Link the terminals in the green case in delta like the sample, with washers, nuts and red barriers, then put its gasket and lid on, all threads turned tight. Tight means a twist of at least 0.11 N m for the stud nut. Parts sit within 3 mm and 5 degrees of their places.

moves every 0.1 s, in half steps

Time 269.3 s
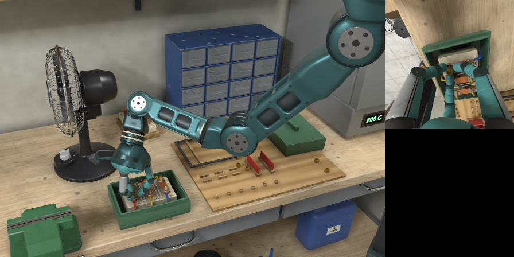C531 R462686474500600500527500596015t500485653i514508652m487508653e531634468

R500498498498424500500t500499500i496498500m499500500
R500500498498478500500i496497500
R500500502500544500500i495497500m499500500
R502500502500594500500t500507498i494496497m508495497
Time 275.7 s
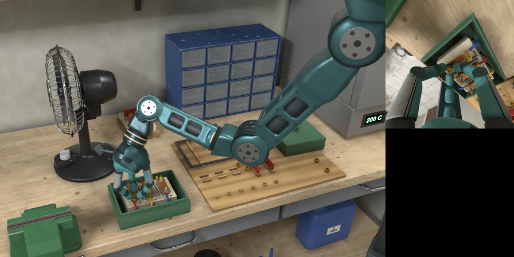C531 R463686474500600500565499576016t500484652i514508652m486508652e537639465

R498500502500374500500t500499501m504497500
R498498500500384500500
R500496498498424500500t500503498i496498498m504498497
R500498498498476500500t500509496i489494494m511494493
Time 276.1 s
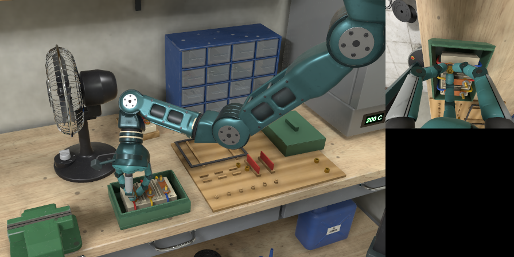C531 R463686474500600500505500600012t500486652i513507652m488507653e526630469

R500500502500544500500t500514493i483490490m517490488
R498500502502594500500i483490489m518490488
R500498500502620500500t500506497i490494494m512493493
R500498500500626500500t500505497i492495495m510494494
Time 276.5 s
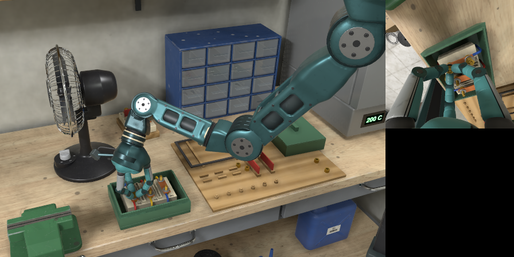C531 R463686474500600500564499577009t500488651i511507651m489507652e534636467

R500500500500626500500t500502499i497498498m503498498
R500498500500610502500t500499500i500500499m499500500
R500498500500528502500i501500500
R500500498500436500500t500498500i501501500m499501500
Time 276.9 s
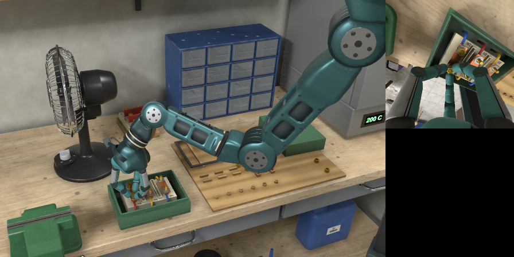C531 R462686474500600500591500541012t500486651i513507651m487507652e541641462

R500502500500386498500t500498500i501501500m498501500
R498502500500374500500t500497501i502501501m502499500
R498500502498374500500i502501501m504498500
R500498500498382500500t500498501m499500500
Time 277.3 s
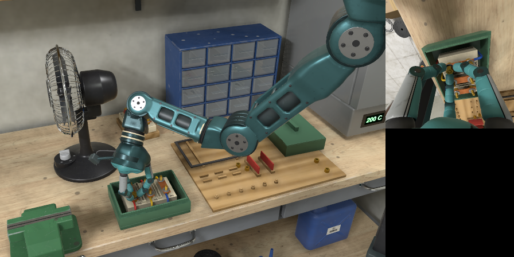C531 R462686474500600500527500596016t500483652i515509652m487507653e531634468

R500496498498424500500t500504498i494496497m506496496
R500498498500476500500t500510496i486492493m513492492
R500500500500544500500t500514493i482490489m518489488
R500500500500594500500t500511495i485491491
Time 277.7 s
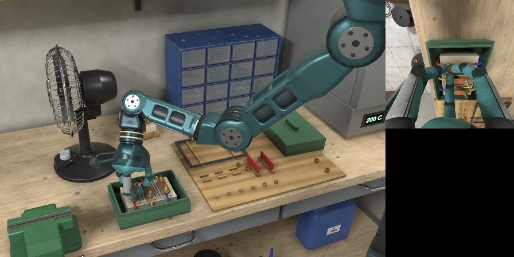C531 R462686474500600500526500597009t500488650i511506650m489507651e528631469

R500500500500620500500t500505497i491495495m512493493
R500500500500626500500t500505498i493496496m509495495
R500500500500626500500t500502499i497498498m503498498
R500498498500610502500t500500499i501500500m499500500
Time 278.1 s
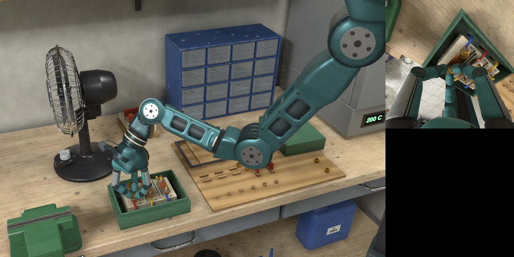C531 R462686474501600500591499542010t500487650i512507651m488507651e539640463

R500498498500526502500t500499500
R500500498500436500500t500498500i501501500m499501500
R500502500500386498500
R498502502500376500500t500496502i503502501m501500501
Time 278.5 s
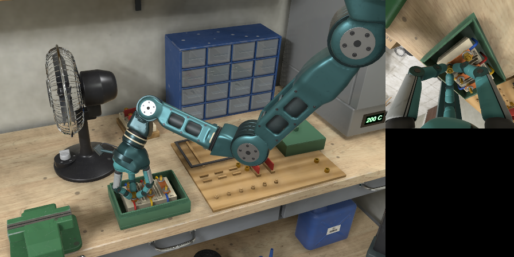C531 R463686474501600501566499575015t500484651i514508651m486508652e537639465

R498500502500374500500t500496502m503499501
R498498500498382500500i502501501
R498496498498424500500t500502499i497498499m503498498
R500498498498478500500t500509496i489494495m510494493
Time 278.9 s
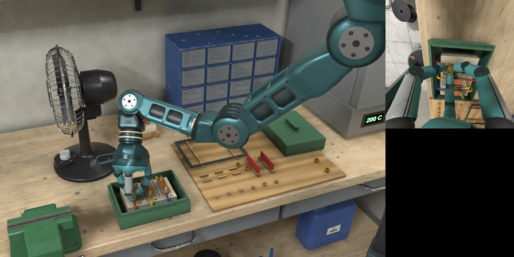C531 R462686474500600500505500600015t500483651i514508651m487507653e526630469

R500500500500544500500t500514494i483490491m517490489
R500500500500586500500t500512495i485491491m518490489
R500498500500572502500t500507497i489494494m515492491
Rt500508496i488493492m516491489
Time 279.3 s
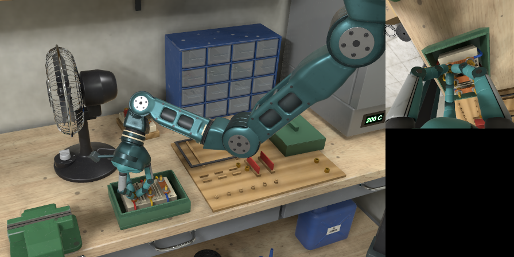C531 R463686474500600500546500589009t500488650i511506650m489506652e532635468

Rt500506496i489494493m514492491
Rt500504498i492495495m511494493
R498498500500500500500
hold
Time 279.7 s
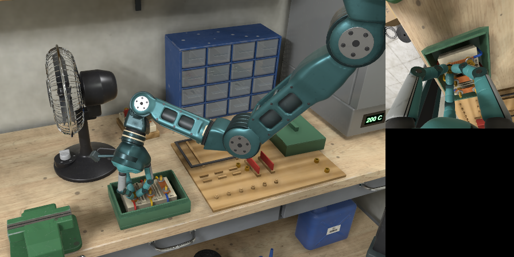C531 R462686474500600500547500589009t500487650i511506650m488507652e533635467

R500498500500526500500m512493493
R500500500502574500500
R500500498502610498500t500502499i496498498m506497497
R500498498500622500500t500501500i500500501m501500500
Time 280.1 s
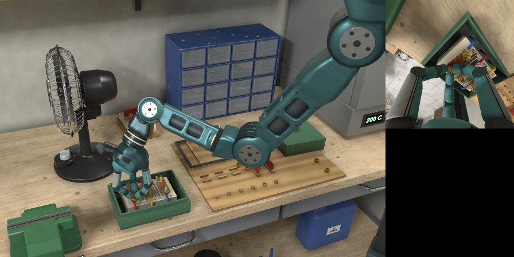C531 R463686474501600501586499552010t500487650i512507650m488507652e538640464

Rt500499500i501500500m499500500
R500500500500478502500t500498500i501501500m499501500
R500502500500406500500
R500502502500378500500i500500499m499501500
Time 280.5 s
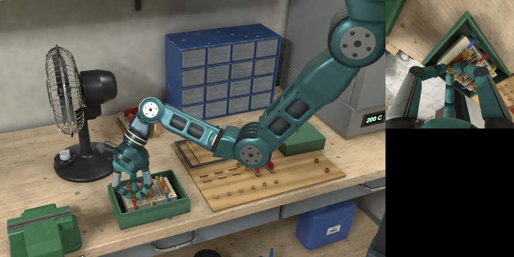C531 R463686474500600500574500568014t500485650i514508651m487508652e538640464

R498502500500374500500t500501502i503501501m504498500
R498500500500374500500t500496502m501500500
R498498500498400500500t500502499i495497498m507496496
R500498500498448500500t500508495i487492493m514492491
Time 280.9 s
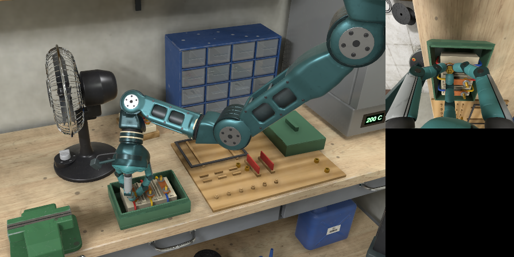C531 R463686474500600500506500600013t500485651i513507650m488507652e527631469

R500500500500510500500t500513493i483490490m518490488
R500498500502572500500t500509495
R500498500500612498500t500506497i489494494m514492491
R500498500500624500500t500504498i492495495m512493493
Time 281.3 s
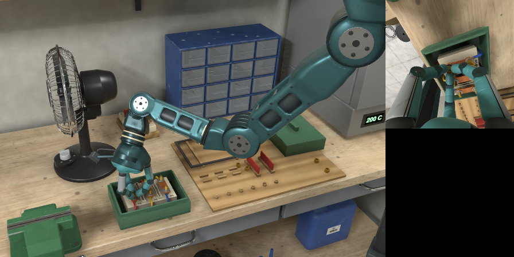C531 R463686474501600500555500583009t500487650i511506650m489507651e532635467

R500498500500626500500t500502499i496498498m506496497
R500498498500626502500t500501500i499500500m501500500
R500498498500572502500t500499500i501500500m499500500
R500498498500478500500m499500499
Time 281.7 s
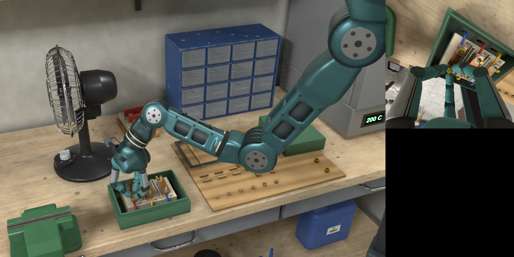C531 R463686474500600500594500534012t500486650i513507651m487507652e541642462

R500500500500406498500
R498502502500378500500
R498502500500374500500t500495502i504502502m499500501
R500500500498374500500t500500501i497498499m505497498
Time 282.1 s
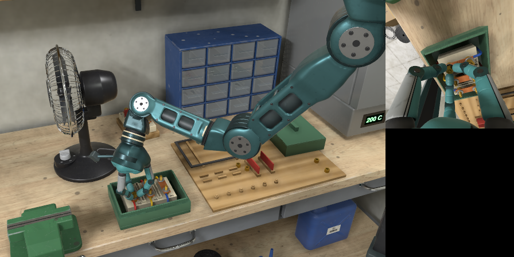C531 R463686474500600501537499593016t500483651i514508651m486508652e533636467

R500498500498400500500t500507497i489494494m512493493
R498498500498448502500t500513494i483490490m517490489
R498500500500512500500i486492492m515491491
R498500500500572500500t500508496m515491491
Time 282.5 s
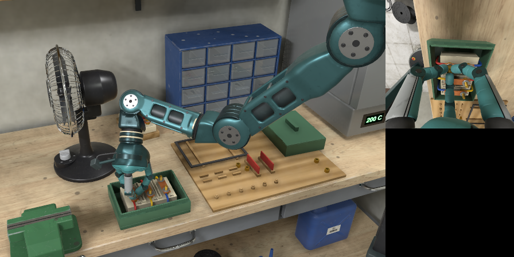C531 R463686474500600500516500599008t500487650i510506650m489506650e526630469

R500500500500612500500
R500500498500624500500t500507497i489494494m513492492
R498500498500626500500t500503498i494497497m507496496
R498500498502626500500t500501500i499500500m499500500
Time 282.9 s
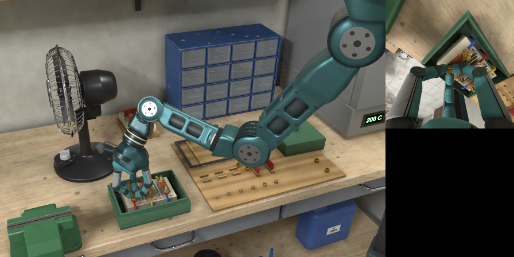C531 R463686474501600500586499552009t500487650i511506650m489506650e538639464

R498500498502572502500t500499500i500500499
R500500498500478502500t500499500i501500500m499500500
R500502500500406500500
R498502502500378500500i499499499
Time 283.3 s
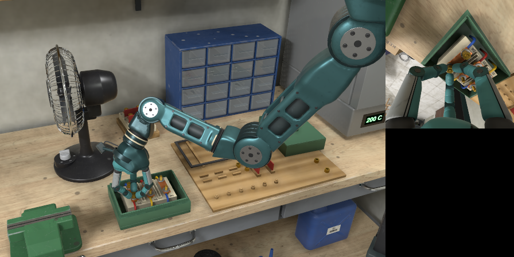C531 R463686474500600500574500568013t500485650i513508651m488507651e538640464

R498502502500374500500t500496502i503502501m497502501
R498500500500374500500t500501500i496498498m505497498
R500498498498400500500t500508497i489493495m512493494
R500498498498448500500t500513494i484491491m517490490
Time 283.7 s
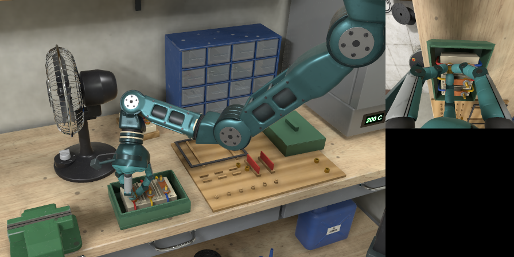C531 R462686474500600500506500600010t500487650i511506650m488507651e527631469

R500498500500510500500t500509495
R500500500500572498500
R500500500500612498500t500505497i489494493m513493492
R500500500500624500500t500504498i491495495m511494494
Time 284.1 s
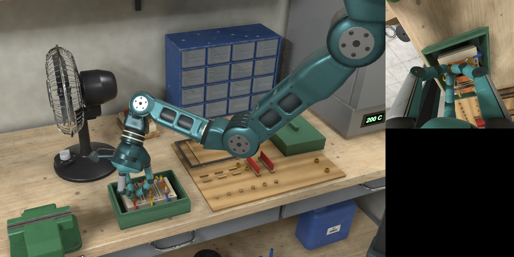C531 R462686474501600500555500583009t500487650i510506650m489507650e532635467

R500500498500626500500t500502499i495497498m506497497
R500500498500626500500t500501500i499500500m500500501
R500500498500572502500t500500499i501500500m499500500
R500500498502478502500t500499499m499501499
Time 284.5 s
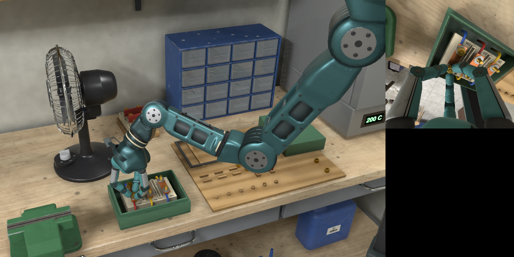C531 R462686474500600500594500534012t500487649i513507651m487507651e541642462

R500502500502406500500t500499500
R498502502500378498500
R498500502498374498500t500499503i503502502m500500502
R498500500498374500500t500495502i502501501m498501501
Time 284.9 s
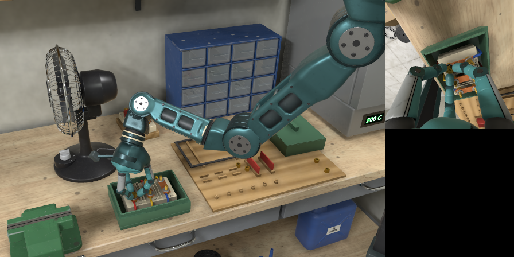C531 R462686474501600501537499593015t500484651i514508652m486508652e532635467

R500500498498400502500t500502499i495497498m505497498
R500498498498448500500t500510495i485491492m514492492
R500498500500512500500t500514494i482490490m517490490
R500498500502572500500
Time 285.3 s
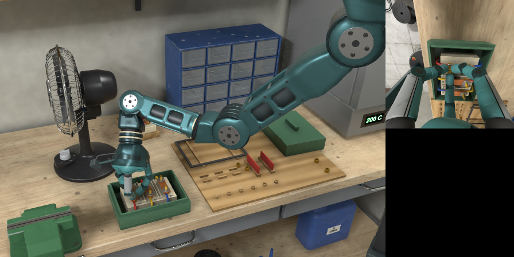C531 R462686474500600500516500599008t500488650i510506650m488507651e526630469

R500500500502610500500t500504498i490495495m511494494
R502500500500624500500t500505498i490494494
R500500500500626500500t500503499i494497497m506497497
R500500498500626500500t500501500i499500500m500500501
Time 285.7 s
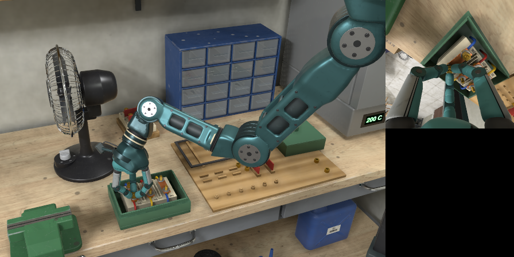C531 R462686474501600500586499552010t500487650i511506651m488507651e538639464

R500500498500600502500t500500499i501500500m499501500
R500500498502552502500t500499499i501500499m499501499
Ri500500499
Rt500499500
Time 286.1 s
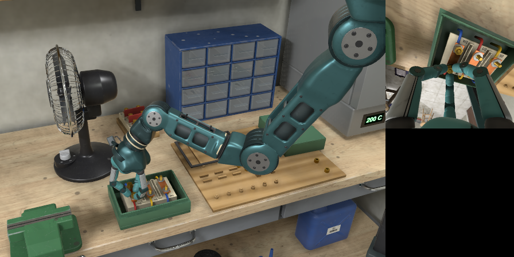C531 R462686474500600500598500520013t500486650i513508651m486508650e542642461

R500500500500500500500
hold
Ri499499499
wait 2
R500504500
Ri498499499
